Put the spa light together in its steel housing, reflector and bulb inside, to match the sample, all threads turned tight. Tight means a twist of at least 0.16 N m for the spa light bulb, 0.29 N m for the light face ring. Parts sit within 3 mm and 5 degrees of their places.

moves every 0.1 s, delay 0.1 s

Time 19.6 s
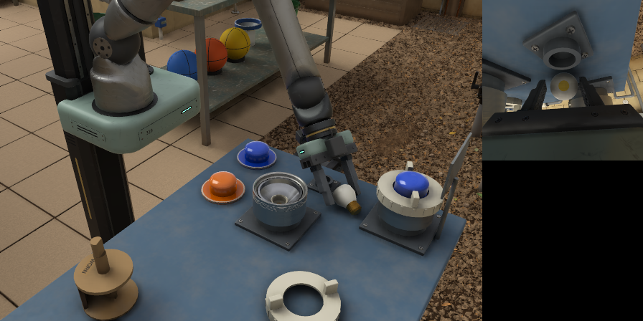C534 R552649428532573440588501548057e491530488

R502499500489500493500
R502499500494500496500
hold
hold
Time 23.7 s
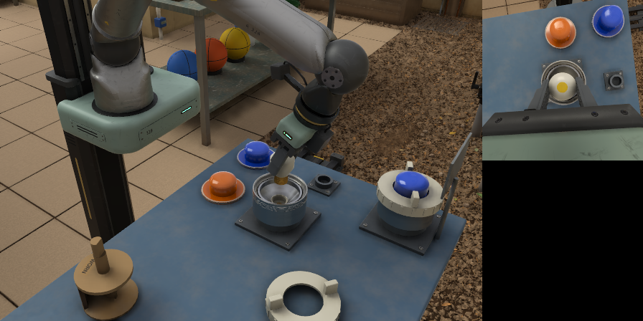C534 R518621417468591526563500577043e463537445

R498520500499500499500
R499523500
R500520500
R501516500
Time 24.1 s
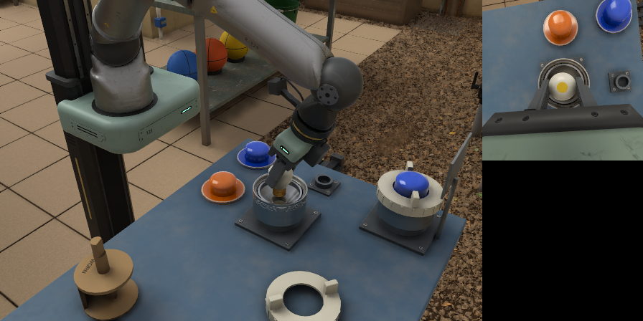C534 R517629418469592525563500577043e463539444

R500510500
R500505500
hold
hold
R500502500500509499500
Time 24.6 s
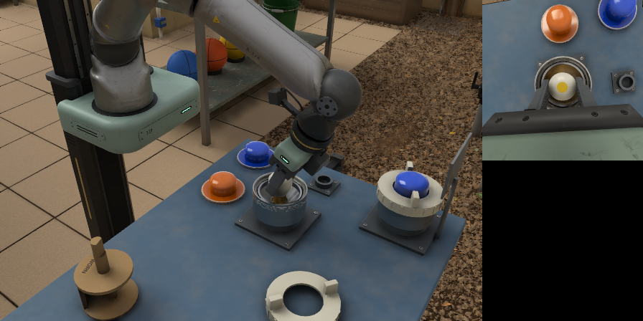C534 R517632418469592525563500577043e464541442

R500502500499521499500
R501502501497534498500
R501502500494545497500
R501502500491551498500
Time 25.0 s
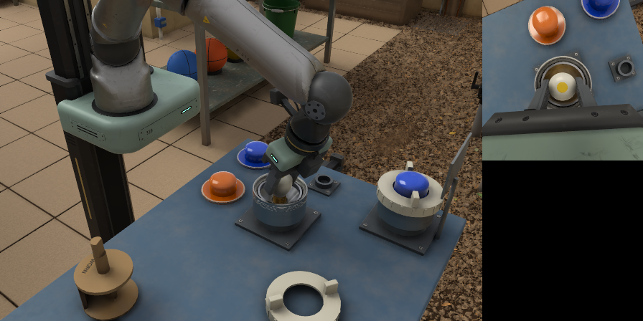C534 R518632418479593532583500555043e460539442

R501501499488552499500
R501501499486553502500
R501501499487553504500
R500501499489553506500
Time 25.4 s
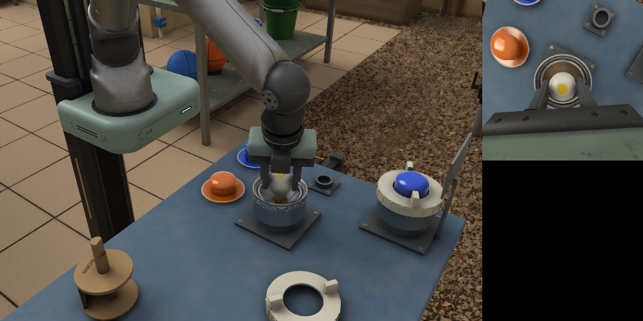C534 R518633417505598521598500479043e455527451

R500500499491553508500
R500500499494554509500
R500500500496554507500
R500500500498554504500
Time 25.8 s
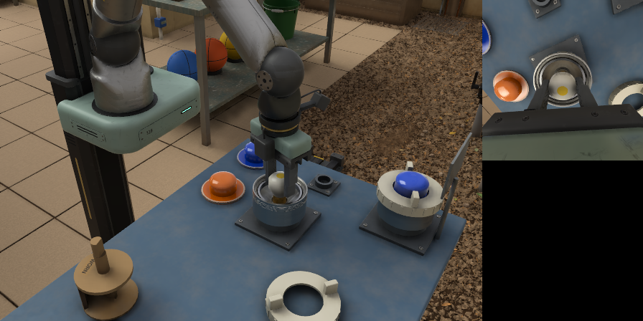C534 R518633417504600503551501414043e461521463

R500500500500554502500
R501500500500555501500
R501500500500555501500
R501500499500555501500
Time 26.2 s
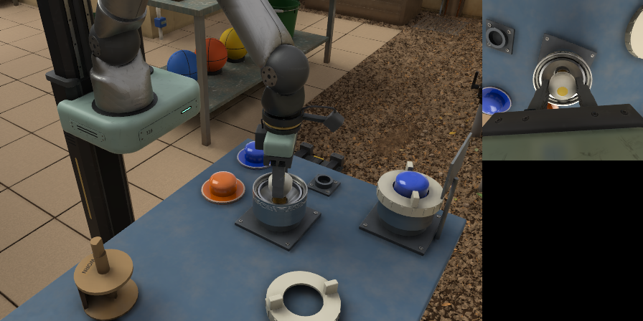C534 R518633417501600500469500405043e468520470

R501500499500554500500
R501500499500554500500
R500500499500555500500
R500500499500555500500e515504513
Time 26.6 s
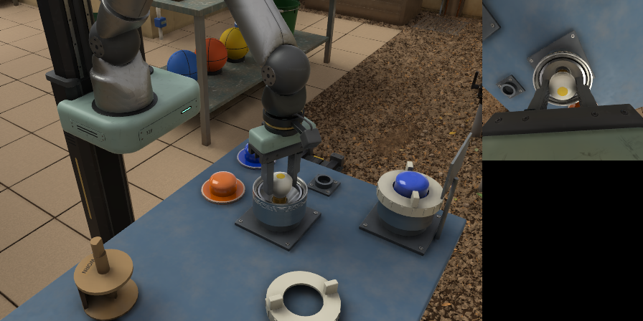C534 R518633417500600500409500459043e473521474

R500500499500555500500
R500500499500555500500
R500500499500554500500
R500500499500554500500
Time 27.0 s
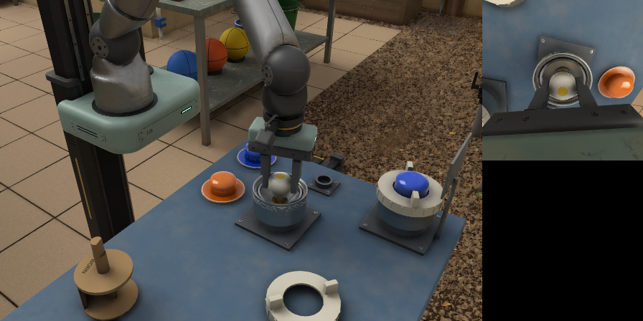C534 R518633417500600500409500542043e479523480

R499500499500555500500
R499500499500555500500
R499500499500555501500
R499500499500554501500
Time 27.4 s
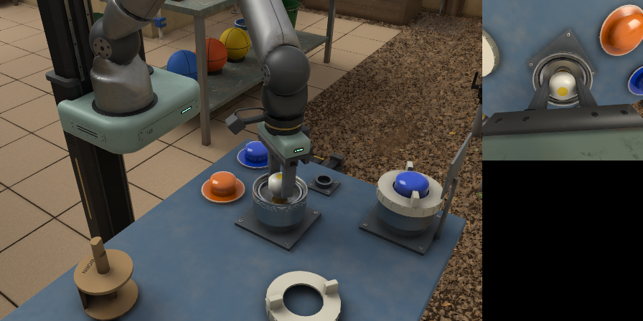C534 R518633417501600500471500596043e485525485

R499500499500554500500
R499500500500551500500
R499500500500546501500
R499500500500534501500
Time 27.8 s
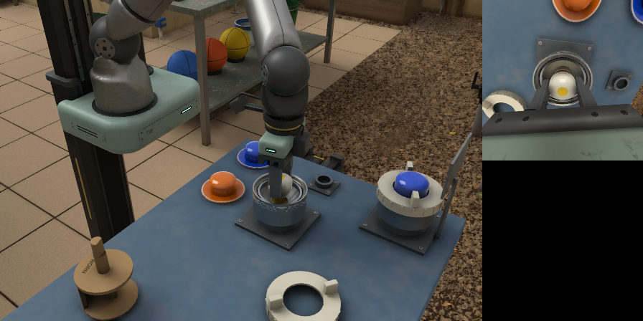C534 R518633417500600500550500587043e491529490

R499500500500522500512
R499500500500511500500
hold
R500500500
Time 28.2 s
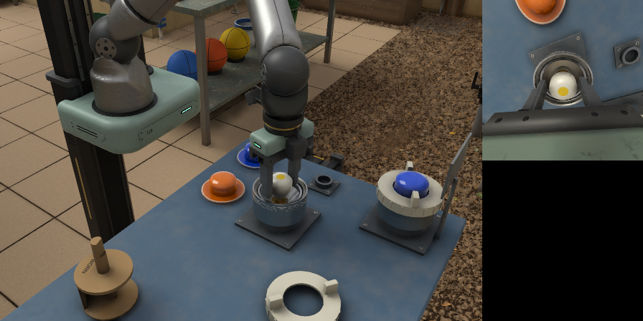C534 R518633417500600500578500562055e494531493

R500500500500498500500
R500500500500490500500
R500500500500480500500
R500500500500467500500
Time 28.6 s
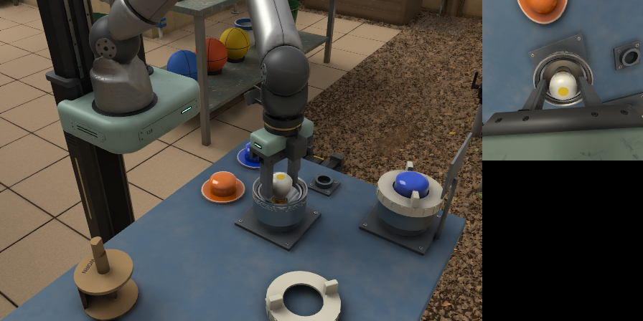C534 R518633417500600500574500567055e493531492

R500500500500456500500
R500500500500450500500
R500500500500447500500
R500500500500445500500
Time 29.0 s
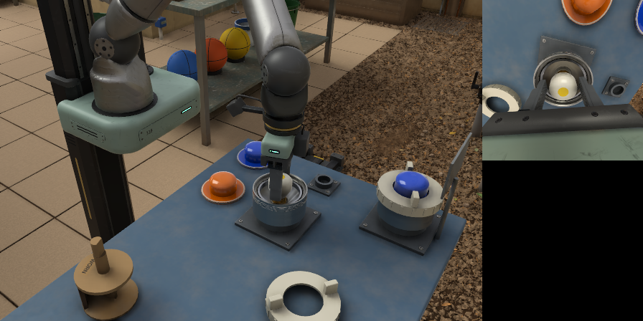C534 R518633417500600500520500598055e488527488

R500500500500446500500
R500500500500446500500
R500499500500446500500
R500500500500446500500e490496490
